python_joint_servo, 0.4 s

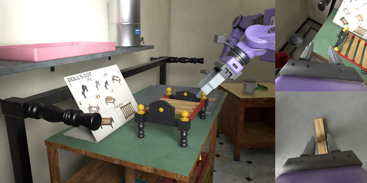R joints 32 101 85 122 -22 44 111, 311 -503 791, 53 -29 -80, -47 -88 0, 40. L joints 92 76 79 127 31 62 42, 542 259 1027, 70 -10 -71, -14 -99 0, 50. Torso joints 809. Base. Camera 793 993 1204, -5 -97 -25, -100 5 -1
right.servo_j([0.558, 1.761, 1.480, 2.127, -0.389, 0.773, 1.942])
right.gripper.move(0.040)
left.servo_j([1.607, 1.329, 1.374, 2.224, 0.533, 1.084, 0.734])
left.gripper.move(0.050)
torso.move(0.809)
base.move(0.000, 0.000, 0.000)

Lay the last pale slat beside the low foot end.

right.servo_j([0.562, 1.735, 1.470, 2.101, -0.399, 0.774, 1.952])
